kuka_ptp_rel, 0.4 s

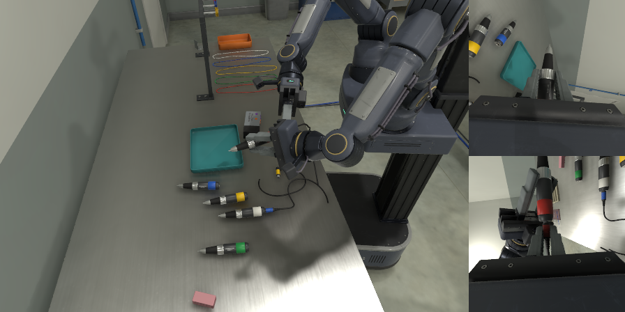R joints -44 64 11 73 79 18 156, 410 409 1079, 8 93 -36, 0 -36 -93, 11. L joints 42 19 -12 100 75 64 135, 487 448 1065, 83 -43 -35, 27 -24 93, 25. Torso joints 536. Camera 451 1033 1592, 10 -71 -70, -99 -10 -5

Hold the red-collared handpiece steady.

R: PTP_REL {A1 0.50, A2 0.25, A3 0.79, A4 0.03, A5 0.72, A6 -0.46, A7 -1.44}
R: GRIP(0.0)
L: GRIP(0.1)
